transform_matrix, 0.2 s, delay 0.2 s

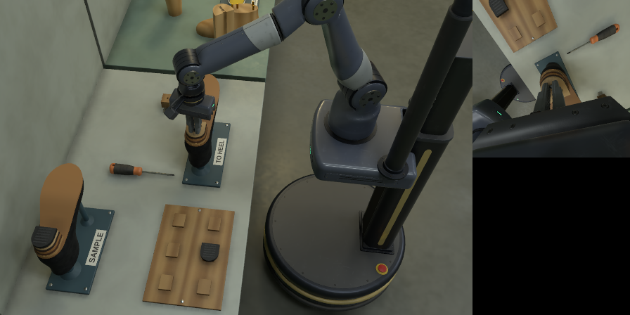R 512 185 1037, 0 1 -100, 99 -17 0, 8. Base. Camera 291 1036 2067, 7 -60 -80, -99 -13 0
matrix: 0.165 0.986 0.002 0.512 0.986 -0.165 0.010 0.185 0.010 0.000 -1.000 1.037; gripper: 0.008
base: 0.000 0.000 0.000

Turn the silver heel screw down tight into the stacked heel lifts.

matrix: 0.810 0.587 0.005 0.512 0.587 -0.810 0.004 0.185 0.006 0.000 -1.000 1.037; gripper: 0.000
